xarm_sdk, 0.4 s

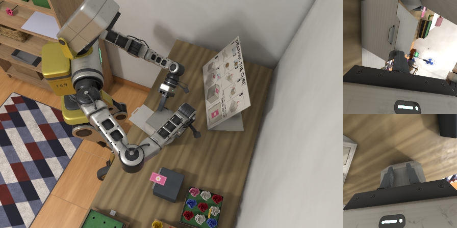R 408 -326 137, -4 4 -100, -77 -64 0, 35. L 341 -180 134, -52 -65 -56, -44 -36 82, 0. Base. Camera 205 -831 1290, 14 46 -88, 97 -22 4
right.set_servo_cartesian([408.3, -326.0, 136.5, -180.0, 3.3, -50.5])
right.set_gripper_position(268)
left.set_servo_cartesian([340.7, -179.6, 133.7, 124.2, -5.8, -42.7])
left.set_gripper_position(0)
base.move(0.0, 0.0, 0.0)

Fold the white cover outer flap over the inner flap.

right.set_servo_cartesian([369.0, -278.0, 155.8, -180.0, -1.2, -50.5])
left.set_servo_cartesian([341.0, -179.6, 130.9, 124.6, -5.7, -42.6])
